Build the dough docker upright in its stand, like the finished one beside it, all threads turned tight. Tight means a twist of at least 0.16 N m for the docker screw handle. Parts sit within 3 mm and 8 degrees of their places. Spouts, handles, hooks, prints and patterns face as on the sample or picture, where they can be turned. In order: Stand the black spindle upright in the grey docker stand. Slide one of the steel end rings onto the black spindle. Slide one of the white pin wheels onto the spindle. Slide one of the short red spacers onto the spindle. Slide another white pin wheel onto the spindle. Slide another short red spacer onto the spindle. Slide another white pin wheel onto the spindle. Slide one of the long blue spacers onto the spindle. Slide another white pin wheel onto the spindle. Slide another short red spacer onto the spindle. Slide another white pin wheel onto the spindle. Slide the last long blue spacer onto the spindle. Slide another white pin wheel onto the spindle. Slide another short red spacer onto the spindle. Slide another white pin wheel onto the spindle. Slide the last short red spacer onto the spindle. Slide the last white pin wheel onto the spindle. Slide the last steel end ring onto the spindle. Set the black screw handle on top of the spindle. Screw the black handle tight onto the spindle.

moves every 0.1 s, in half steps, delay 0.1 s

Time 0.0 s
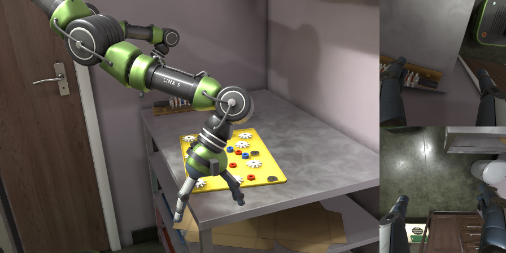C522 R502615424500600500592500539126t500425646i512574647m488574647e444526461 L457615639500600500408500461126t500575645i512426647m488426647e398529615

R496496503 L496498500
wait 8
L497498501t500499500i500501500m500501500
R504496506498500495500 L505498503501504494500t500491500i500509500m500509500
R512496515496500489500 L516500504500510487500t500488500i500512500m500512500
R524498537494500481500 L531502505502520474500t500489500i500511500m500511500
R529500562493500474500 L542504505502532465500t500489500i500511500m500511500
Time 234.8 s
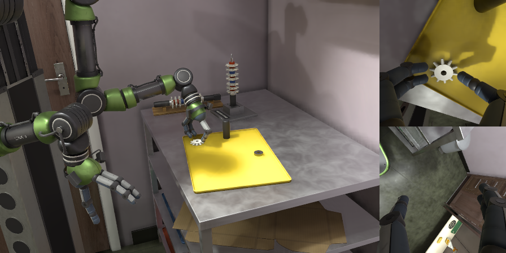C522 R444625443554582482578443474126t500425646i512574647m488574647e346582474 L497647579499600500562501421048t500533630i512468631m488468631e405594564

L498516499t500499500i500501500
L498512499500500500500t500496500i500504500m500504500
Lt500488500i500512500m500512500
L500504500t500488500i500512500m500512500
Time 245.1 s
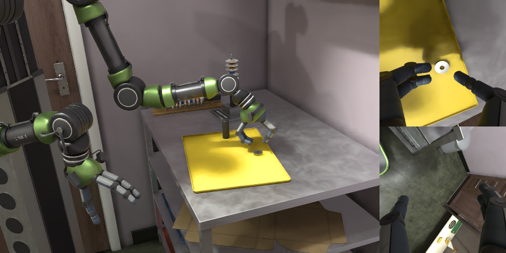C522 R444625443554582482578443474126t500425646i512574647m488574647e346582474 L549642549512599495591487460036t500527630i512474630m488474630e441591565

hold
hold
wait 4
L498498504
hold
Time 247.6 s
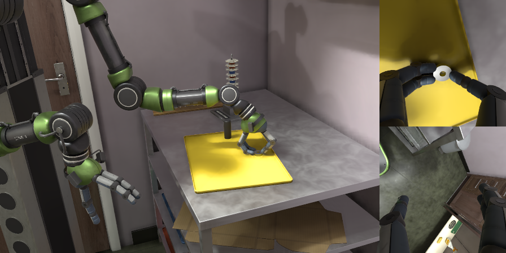C522 R444625443554582482578443474126t500425646i512574647m488574647e346582474 L550650547513599494590486459021t500520630i512481631m488481632e441591565

L497504501i500500498
Lt500494498i500503499m500504499
Lt500496500
Lt500496500
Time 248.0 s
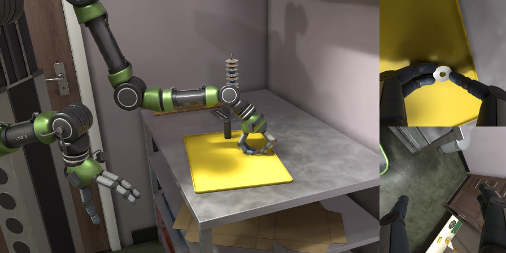C522 R444625443554582482578443474126t500425646i512574647m488574647e346582474 L550650547513599494590486459019t500518628i512481630m488481630e441591565

Lt500497499i500503499m500504499
Lt500496499
hold
Lt500495498i500504499m500505498
hold
L498498499t500494497i500505498m500506497
L497492501
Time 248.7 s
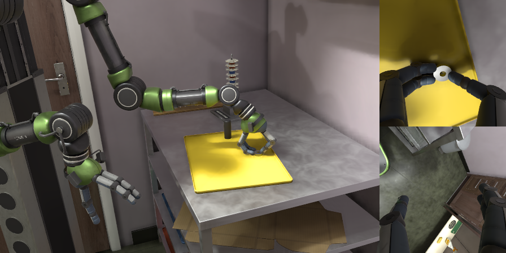C522 R444625443554582482578443474126t500425646i512574647m488574647e346582474 L550650547513599494590486459019t500517628i512482630m488481631e441591565

L497484501t500493497i500506498m500507497
L497468505
L497452514500498500500
L495432531
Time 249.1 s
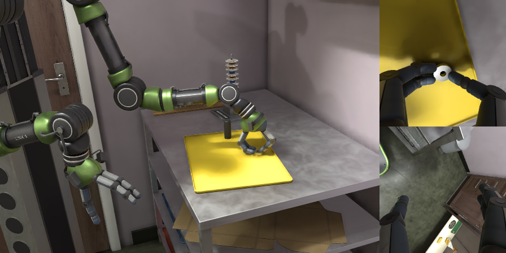C522 R444625443554582482578443474126t500425646i512574647m488574647e346582474 L550648547513599494590486459019t500518629i512482630m488481631e441591565

L492412552500496500500t500492495
L488398572500496500500
L487392588500496500500
L485392597502496501500
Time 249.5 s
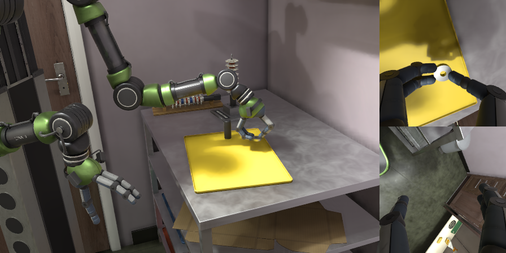C522 R444625443554582482578443474126t500425646i512574647m488574647e346582474 L549636554513599494591486461019t500518629i512482631m488481631e440591567

L485396605502496501500
L483400610502494501500
L484402613
L482406616500494500500
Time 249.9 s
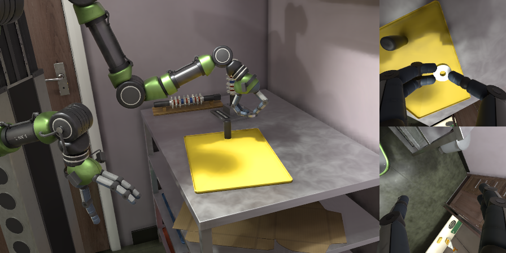C522 R444625443554582482578443474126t500425646i512574647m488574647e346582474 L546617573513599495592486463019t500517628i512482631m488481631e442591572

L482408616
L483412619500496500500
L482412621500496500500
L481416622502494501500
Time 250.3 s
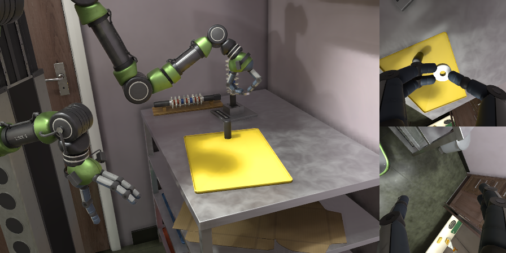C522 R444625443554582482578443474126t500425646i512574647m488574647e346582474 L544604589513599495593486465019t500517628i512482631m488481631e446589577

L481418622
L480422624502496501500
L479424626500496500500
L480426629500494500500
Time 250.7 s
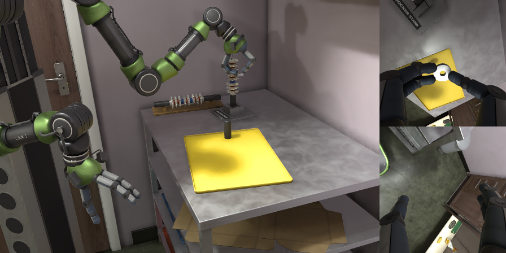C522 R444625443554582482578443475126t500425646i512574647m488574647e346582474 L542591609513599496594486468019t500517628i512482631m488481631e452585586

L479430631
L480436629500494500500
L480446624
L483458605502496501500
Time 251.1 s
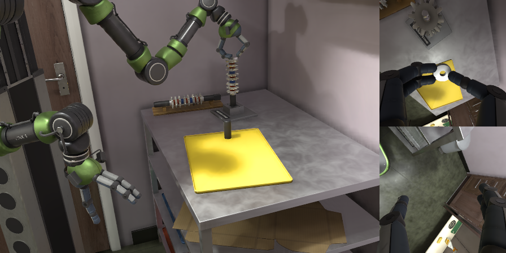C522 R444625443554582482578443475126t500425646i512574647m488574647e346582474 L539579633514599495595486471019t500517628i512482631m488481631e459577601

L485470580
L489482548502498501500
L493490523
hold
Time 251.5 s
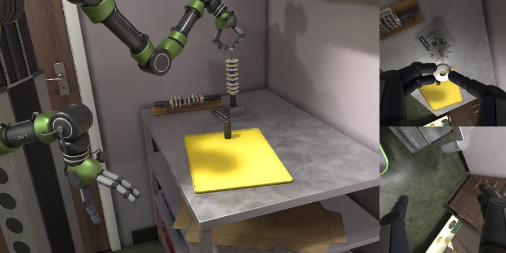C522 R444625443554582482578443475126t500425646i512574647m488574647e346582474 L537575645513599496595486472019t500517628i512482631m488481631e460573607

L497496501
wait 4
L497496496
hold
hold
hold
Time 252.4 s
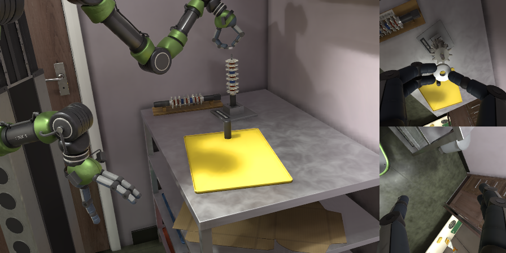C522 R444625443554582482578443475126t500425646i512574647m488574647e346582474 L537575646513599496595486472019t500517628i512482631m488481631e460573607

L505506512
L512514521503500499500t500492496i500506496
L512522521504500500500
L505524512
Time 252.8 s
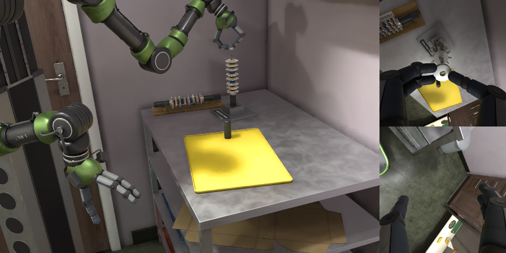C522 R444625443554582482578443475126t500425646i512574647m488574647e346582474 L538576648513599497595487472019t500517628i512482630m488481631e461572608

L500524504
L498520499
L498520499
L496522498
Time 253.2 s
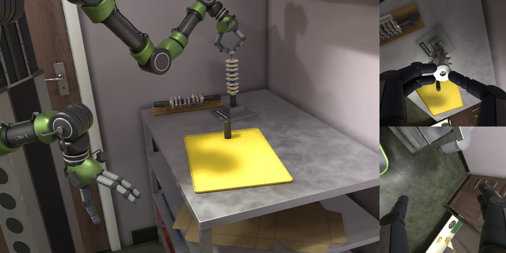C522 R444625443554582482578443475126t500425646i512574647m488574647e346582474 L539581649513599498595487472019t500517628i512482630m488481631e460573607

L496526498
L496528498
L499526497
L499522497t500494497i500505498m500505498
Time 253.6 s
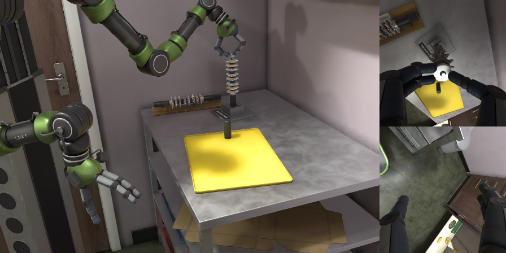C522 R444625443554582482578443475126t500425646i512574647m488574647e346582474 L539585649513599498595487472019t500517628i512482630m488481631e458575606

L496512498t500498499i500502499m500502499
Lt500501500i500499500m500499500
Lt500502500i500498500m500498500
Lt500504500i500496500m500496500
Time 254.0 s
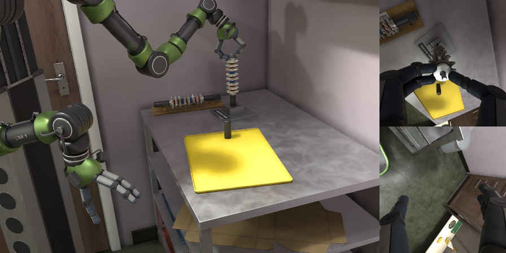C522 R444625443554582482578443475126t500425646i512574647m488574647e346582474 L538587649513599498595487472020t500518628i512482630m488481631e458576605

L496498498t500507500i500493500m500494500
Lt500507501i500493500m500494500
Lt500506501
hold
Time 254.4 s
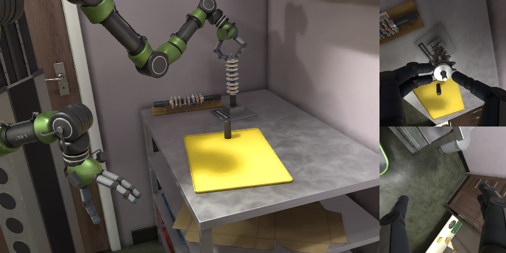C522 R444625443554582482578443475126t500425646i512574647m488574647e346582474 L538587649513599498595487472034t500525629i512475630m488475631e458576605

L498490499
L497480501
L502470514t500502500i500499500m500499500
L507464535
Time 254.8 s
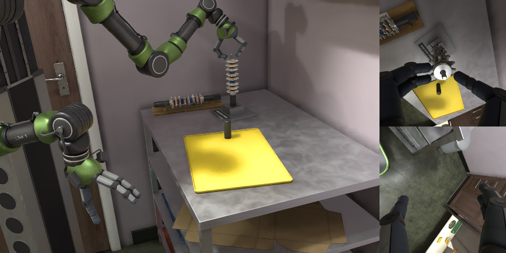C522 R444625443554582482578443475126t500425646i512574647m488574647e346582474 L538586650513599498595487472036t500527629i512474630m488474631e458575605

L513466554i500499500m500499500
L516470562
L512478551
L505486525
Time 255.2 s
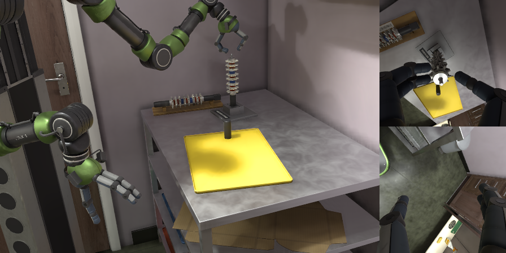C522 R444625443554582482578443475126t500425646i512574647m488574647e346582474 L541581659513599498595487472039t500529629i512473630m488473631e462568612

L496494489502502501500
L489502452501506503500
L481514417503510504500
L477528390503512504500
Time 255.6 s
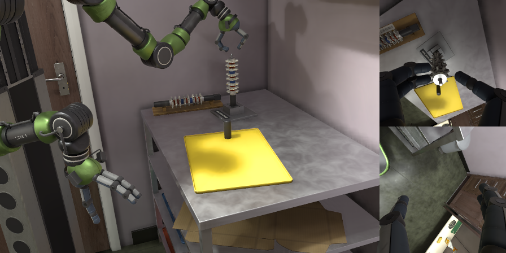C522 R444625443554582482578443475126t500425646i512574647m488574647e346582474 L541580656512599498595488470039t500529629i512473630m488473631e462569612

L474542375502514505500
L470552368502516505500
L470560368502516505500
L470564373502516505500
